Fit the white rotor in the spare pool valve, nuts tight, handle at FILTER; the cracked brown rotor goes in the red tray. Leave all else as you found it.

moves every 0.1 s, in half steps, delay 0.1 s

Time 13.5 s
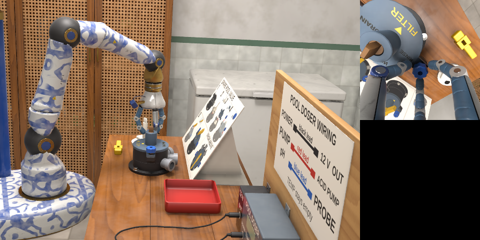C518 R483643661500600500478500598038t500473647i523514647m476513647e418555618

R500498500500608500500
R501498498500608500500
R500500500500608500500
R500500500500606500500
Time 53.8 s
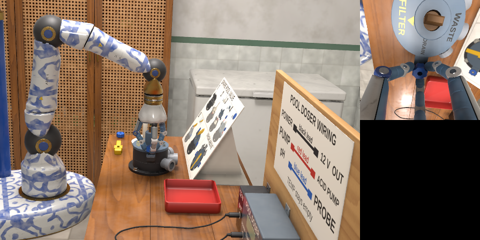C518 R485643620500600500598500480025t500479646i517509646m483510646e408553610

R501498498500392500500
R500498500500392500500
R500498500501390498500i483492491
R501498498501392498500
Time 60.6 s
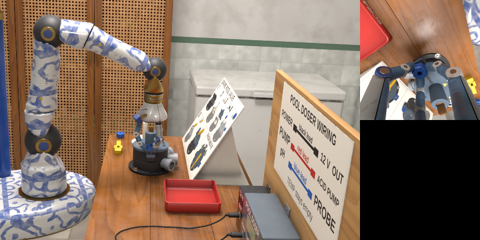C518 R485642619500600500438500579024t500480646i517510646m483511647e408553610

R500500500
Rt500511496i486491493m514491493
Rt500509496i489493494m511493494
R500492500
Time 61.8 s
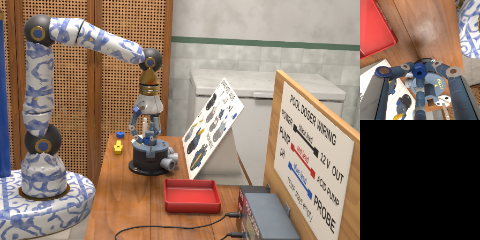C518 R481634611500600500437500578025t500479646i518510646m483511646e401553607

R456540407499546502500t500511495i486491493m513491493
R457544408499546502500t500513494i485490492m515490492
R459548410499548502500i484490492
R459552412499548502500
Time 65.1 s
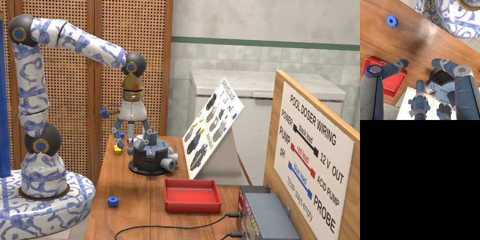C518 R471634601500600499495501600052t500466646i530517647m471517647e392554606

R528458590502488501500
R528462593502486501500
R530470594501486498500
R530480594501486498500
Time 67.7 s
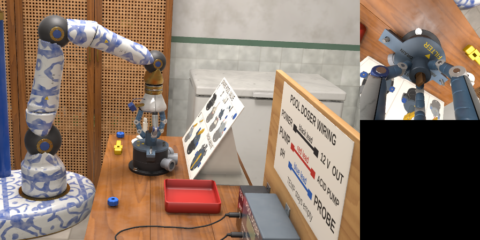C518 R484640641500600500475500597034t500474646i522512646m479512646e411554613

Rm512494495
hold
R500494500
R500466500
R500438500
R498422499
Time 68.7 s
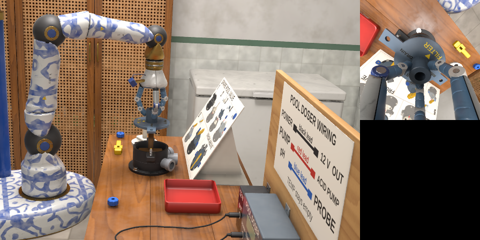C518 R484618641501600500475500597034t500475646i522513647m479511646e407553612

R484460436500488500500
R478488415500486500500
R477514407500484500500
R477532404500484500500
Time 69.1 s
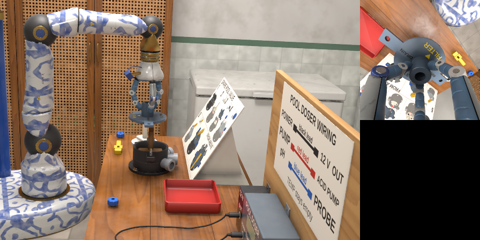C518 R480612626500600500466500594033t500475646i522513647m479511646e402553609

R474544407500484500500
R476554414499484502500
R480562419497484500500
R483572428498486499500
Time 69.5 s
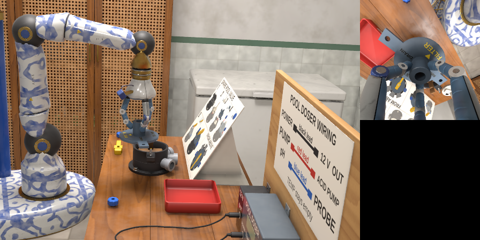C518 R475623606500600501455499589033t500475646i522513647m479511646e394553606

R485580440498486499500
R491592458497484500500
R495596478497484500500
R498588490498488499500
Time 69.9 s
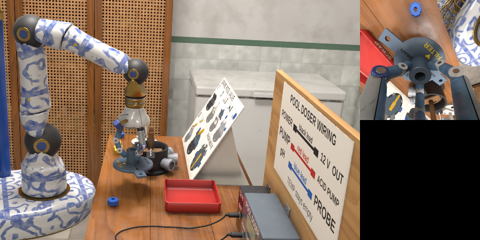C518 R473642595500600500444499583033t500475646i522513647m479511646e395553605

R500576497498490499500
R502556501
R500538503t500509496i487492494m514494494
R499518502t500503499i495497498m505498498
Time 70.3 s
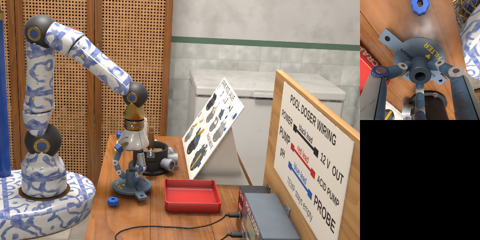C518 R472657594500600500439500579033t500475646i522513647m479511646e403553606

R500504500t500499500i501500500m499500500
Rt500499500i501501500m499501500
Rt500498500i501501500m499501500
Rt500498500i502501500m498501500
Rt500495500i505503500m494503500
Rm494503500
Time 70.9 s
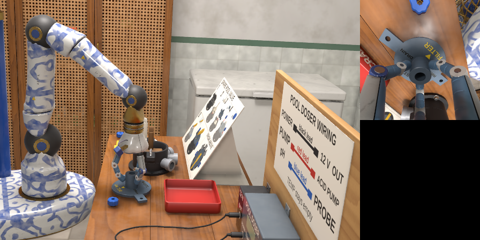C518 R472659594500600500439500579039t500472646i524514647m477513647e404553606

Rm496503500
hold
Rt500499501
hold
hold
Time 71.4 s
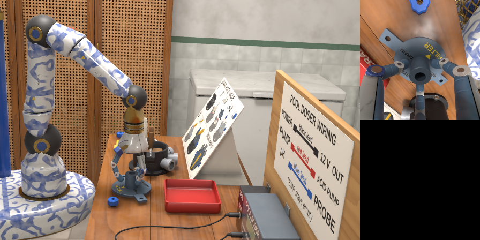C518 R472659594500600500439500580049t500468646i529517647m472516647e404553606

R500460500
R500422503500502500500t500503500i497498500m503498500
R502412513500518500500t500506500i495497500m504497500
R508418528502536501500m504497500
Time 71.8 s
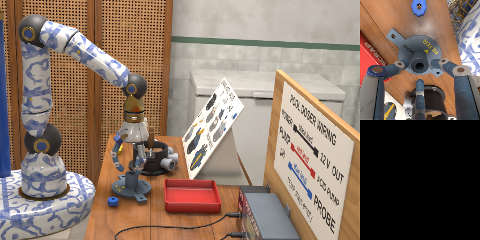C518 R472648595501600500441501581047t500469647i528516647m473516647e399553606

R513426546502546501500t500506500i495497500m505497500
R515434560500550503500t500502499i497498499m503499499
R518442571500550503500t500506498i493496497m507496497
R522450579502550501500t500501499i498499499m501499499
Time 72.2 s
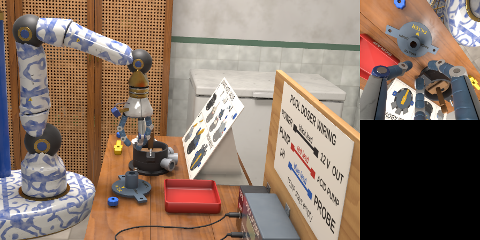C518 R475632606500600500473500596035t500475646i522513647m478513646e395553606

R521458584502550501500t500504499i495497499m504497499
R521464586500550500500t500506499i493496498m507496498
R523472590500550500500t500507498i491495497m509495497
R524486589502550501500t500497502i503502502m497502502
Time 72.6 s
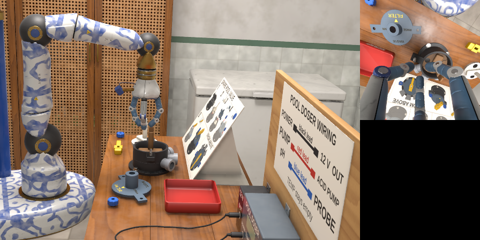C518 R480623624500600499510501599022t500480645i516509644m484509644e399553608

R522508582502550501500t500494502
R518532568503546500500t500494502
R510554540501528498500
R502564513
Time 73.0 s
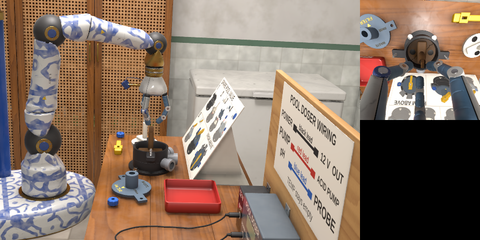C518 R484627640500600500543500590031t500476647i520512647m480511647e408553612

R500562500i501500500
R500548497t500503500i497498500m503499500
R501526498t500505500i495497500m505498500
R500508500
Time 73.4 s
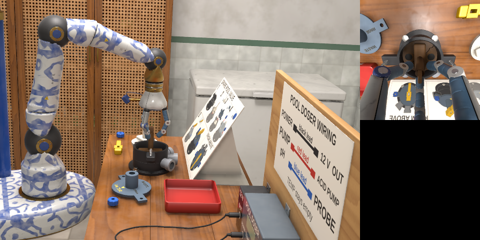C518 R484639641500600500545500589029t500477647i519511647m480511647e411554613

Rt500505500i495497500m505497500
Rt500505500i495497500m505497500
Rt500505500i495497500
Rt500501500i495497500m505497500
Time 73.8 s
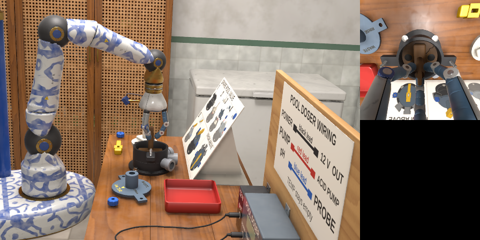C518 R484640641500600500545500590017t500483647i514508647m486508647e411554613

Rt500499500i499499499m505497500
Rt500503499i496497498m503498499
Rt500507497i492495495m506496496
Rt500509497i489494495m507496495
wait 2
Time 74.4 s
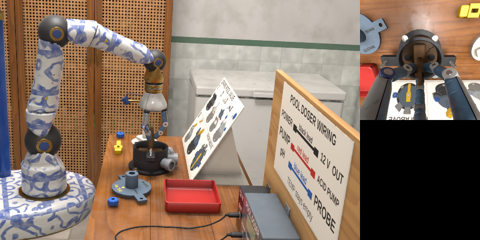C518 R484640641500600500545500590014t500484647i513507647m488507647e411554613

Rt500507497i491494495
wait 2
R500480500
R500460500
R498452499
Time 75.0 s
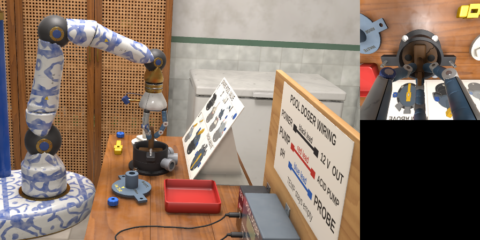C518 R484638641500600500545500590013t500484647i512507647m488507647e410554613

R498452499m508495496
R500452500t500508496i490493494m509494495
R503450497t500509496i489492494m510494494
R509440484t500510495i488492493m511494493
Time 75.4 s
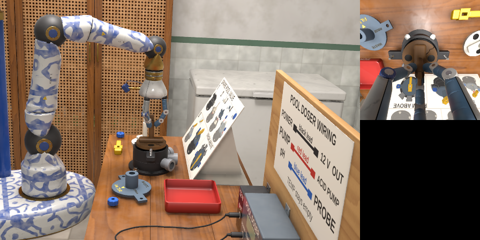C518 R484628641501600500545500589013t500485647i512507647m488507647e408553612

R517434465
R531452437m511494494
R542476415
R548496404
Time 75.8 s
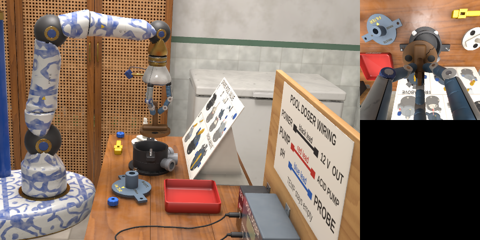C518 R488615633500600500545500589013t500485647i512507647m488507646e409553611

R546510403500500500500
R546520403
R547526406
R545530407
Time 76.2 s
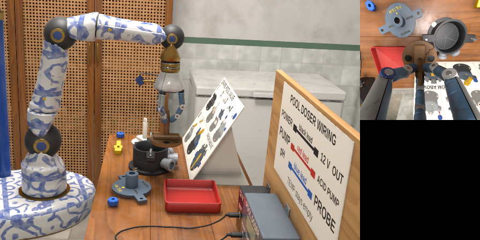C518 R498617612499600501545500589013t500485647i512507647m488507646e417554610

R544536409
R546538410
R544542411
R537542426
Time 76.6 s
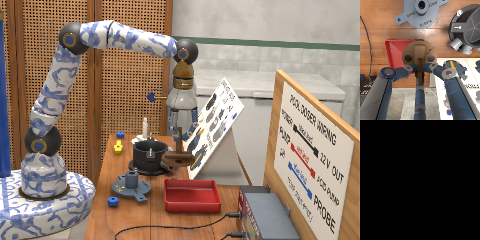C518 R508624592499600501545500589013t500485647i512508647m488507646e429558607

R527538444
R515522470
Rt500509496i489491493
hold
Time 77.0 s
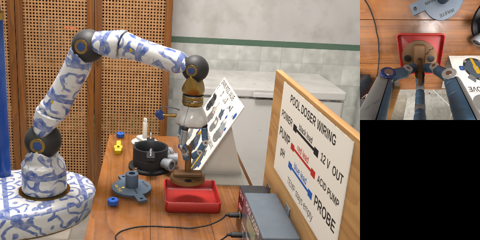C518 R514632579499600501545500589013t500485647i512508647m488507646e437561604

R500498500
R503504500
R512524508
R521546513
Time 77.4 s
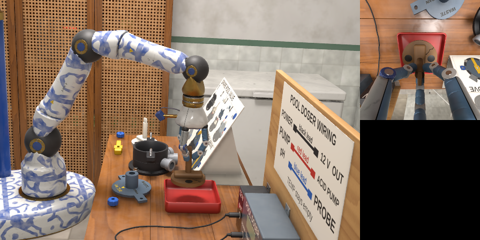C518 R514633579500600500545500589013t500485647i512507647m488507646e437561604

R518556510
R507558504
R500546500
R498534499t500507497i491493495m508495496
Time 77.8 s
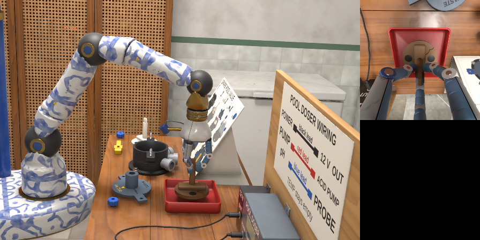C518 R517644581499600500545500590013t500485647i512507647m488507646e442564604

R500516500t500502499i497498499m503498499
R500504500t500499500i501500500m499500500
Rt500499500i501501500m499501500
Rt500498500i502501500m498501500
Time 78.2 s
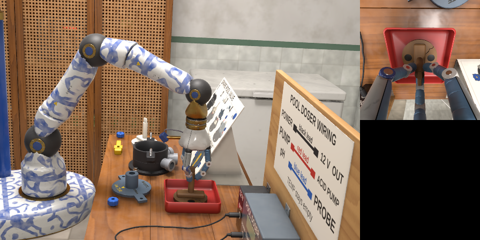C518 R517649581500600500545500590016t500483647i514508648m487508647e442564604

Rt500498500m498501500
Rt500494500i506503500m495503500
Ri506503499m495503500
Rt500497500i505503499
hold
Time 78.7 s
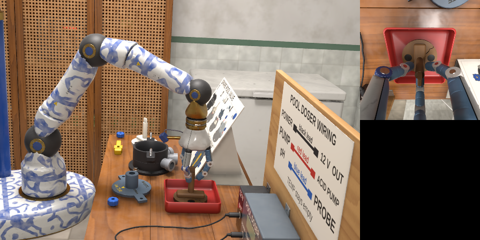C518 R517649581500600500545500590027t500478647i519511647m482510647e442564604

hold
Ri499500500
Ri499500500m499500500
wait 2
R500474500
R500448500
R499436502
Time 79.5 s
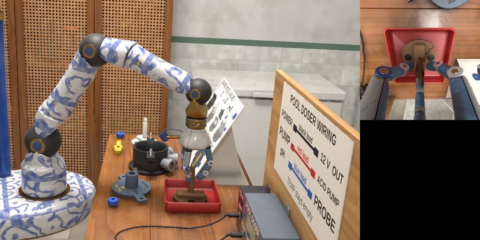C518 R517647581500600500545500590029t500478647i519512647m480511647e442564604

R496440507500502500500t500498500i502500500m499501500
R487452536500510500500
R474466570500518500500
R466480592500524500500
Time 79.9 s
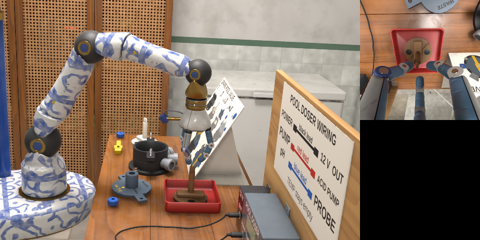C518 R516634584500600500548500588031t500476647i520511647m480511647e438561605

R464488598502526501500
R465494599502526501500
R465496599500524503500
R464496601500524503500
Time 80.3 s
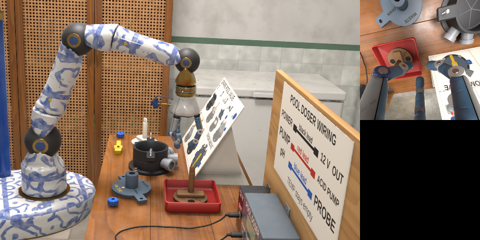C518 R509631605501600500563500577032t500476647i521512647m479512647e428557611

R464498601502526501500
R465498599502526501500
R465498599502524501500
R465500599502524501500
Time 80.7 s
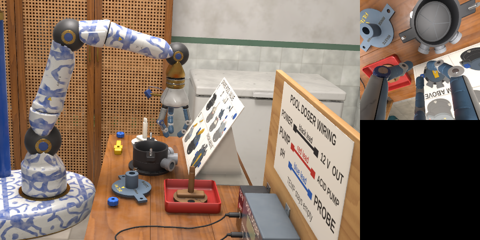C518 R501630627500600499577500564032t500476647i521512647m479512647e421556614

R464502598502526501500
R464502598502526501500
R464502601500524500500
R465502599500524500500
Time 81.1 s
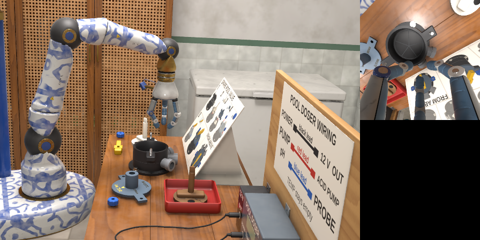C518 R493631649500600500588500548032t500476647i521512647m479512647e419555617

R465504599502526501500
R465504599502526501500
R464504601503524500500
R465506599501524498500
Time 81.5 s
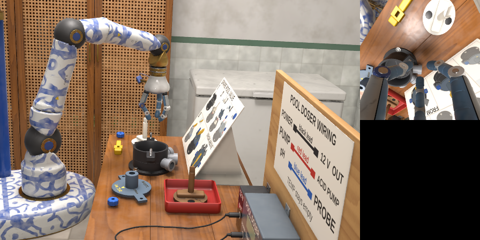C518 R485632671500600499595501530032t500476647i521512647m479512647e421556623

R466508595500526500500
R470512585502522501500
R477514567503516500500
R487508536501510498500
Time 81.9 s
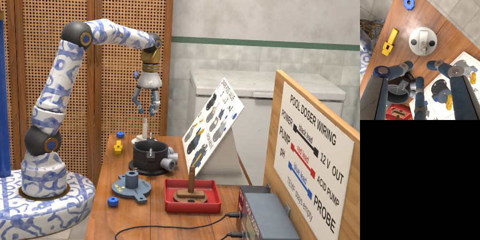C518 R477633692500600499599500513032t500476647i521512647m479512647e424559632

R495502512
hold
hold
R502530501
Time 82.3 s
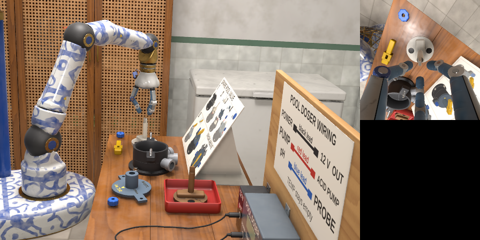C518 R476635697500600499600500508032t500476647i521512647m479512647e425560634

R502560501
R502568501500502500500
R500560500
R500536500
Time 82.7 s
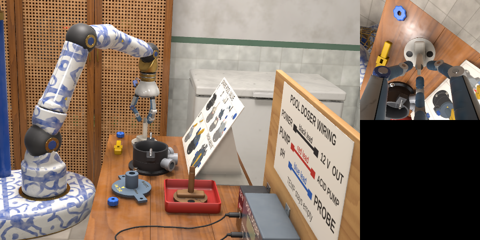C518 R476645697500600499600500508032t500476647i521512647m479512647e426561636

R500512500
hold
Rt500504500i497499500m503498500
Rt500506500i495498500m505497500
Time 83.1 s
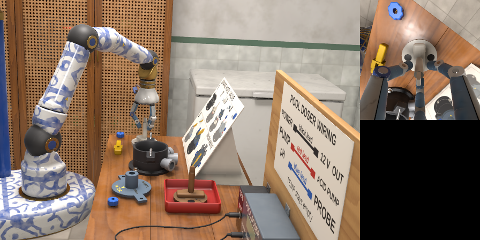C518 R476650697500600500600500507032t500476647i521512647m479512647e427562637

Rt500506500
Rt500506500i495498500m505497500
Rt500506500i495497500m505497500
Rt500501500m505497500
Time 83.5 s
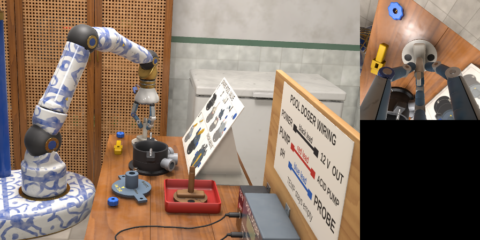C518 R476650697500600500600500507020t500483647i516509647m485509647e427562637

Ri495497500m505497500
Rt500503499i498499499m502499499
Rt500508497i494497497m506497496
Rt500511496i490495494m510494494
Rt500511495i488493493m513493493
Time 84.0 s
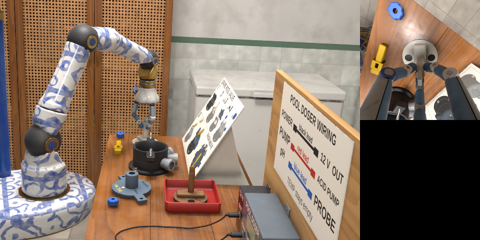C518 R476650697500600500600500507015t500485647i514508647m487507647e427562637

Rt500507497i492495495m509495495
Ri492495496
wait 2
R500486500
R498472499500498500500
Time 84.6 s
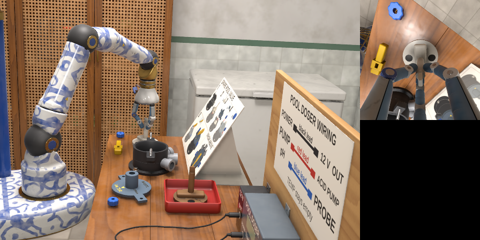C518 R476649697500600500600500507013t500486647i513508647m488508647e427562637

R500452494502488501500
R502432489502478501500
R504416474500470500500t500508496i490495494m510494494
R505410460500466500500t500509496i488494494m511494494
